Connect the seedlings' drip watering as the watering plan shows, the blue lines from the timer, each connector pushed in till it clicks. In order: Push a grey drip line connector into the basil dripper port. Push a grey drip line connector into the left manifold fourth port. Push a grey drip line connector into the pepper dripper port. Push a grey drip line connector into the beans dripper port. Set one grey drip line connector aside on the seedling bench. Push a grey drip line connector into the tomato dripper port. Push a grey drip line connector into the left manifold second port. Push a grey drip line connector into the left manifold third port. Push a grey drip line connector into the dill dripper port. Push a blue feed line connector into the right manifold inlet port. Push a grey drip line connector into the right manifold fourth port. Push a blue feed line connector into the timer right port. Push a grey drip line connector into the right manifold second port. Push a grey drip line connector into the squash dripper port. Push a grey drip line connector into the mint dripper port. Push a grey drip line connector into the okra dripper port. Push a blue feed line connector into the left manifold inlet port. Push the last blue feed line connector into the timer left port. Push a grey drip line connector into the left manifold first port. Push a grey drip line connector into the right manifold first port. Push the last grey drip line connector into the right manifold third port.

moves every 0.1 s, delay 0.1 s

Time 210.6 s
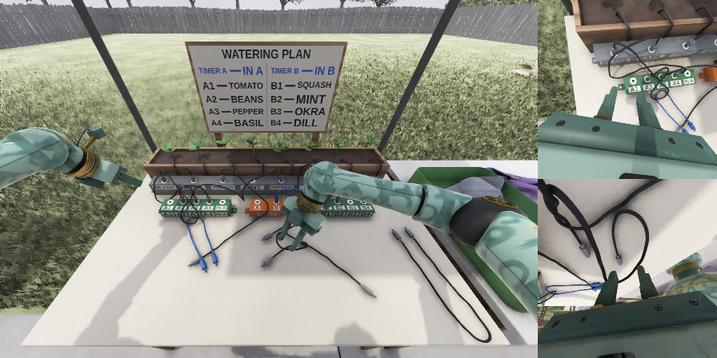C543 R511623311459582461569500428034e594567293 L397596352517587547594500465033e368549256 E500543

R492517495494503509500
R496513497496502506500
hold
hold
hold
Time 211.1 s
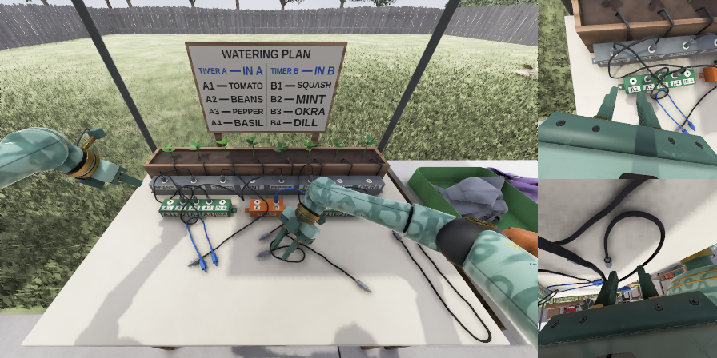C543 R506630309446570454564500424034e592576290 L397596352517587547594500465033e368549256 E500543

hold
R500500500
hold
hold
hold
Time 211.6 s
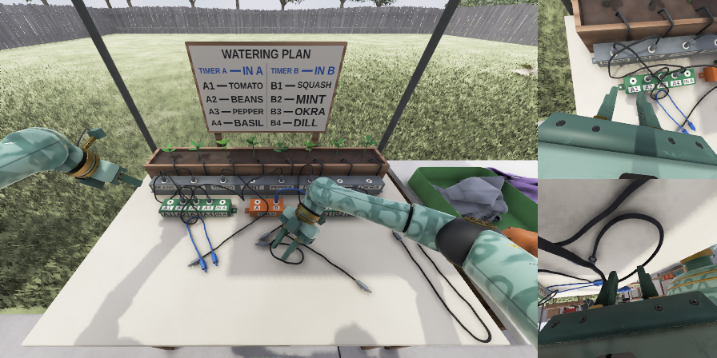C543 R506630309446570454564500424034e592576290 L397596352517587547594500465033e368549256 E500543

hold
hold
hold
R496498503500505500500
R491495507499511501500
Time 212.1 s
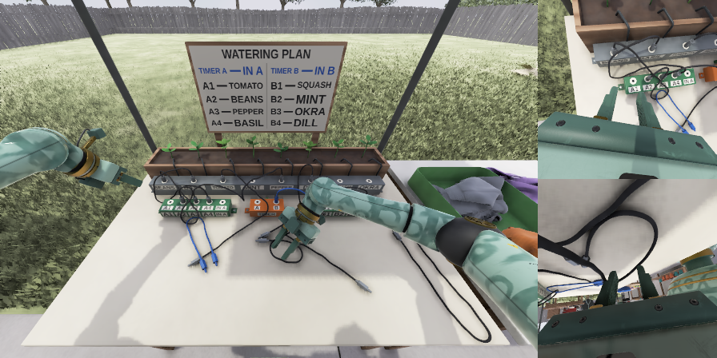C543 R506630309446570454564500424034e592576290 L397596352517587547594500465033e368549256 E500543

R488494512499517502500
R485495515499521503500
R483496518499524503500
R483498519500525503500
R485500517500522504500
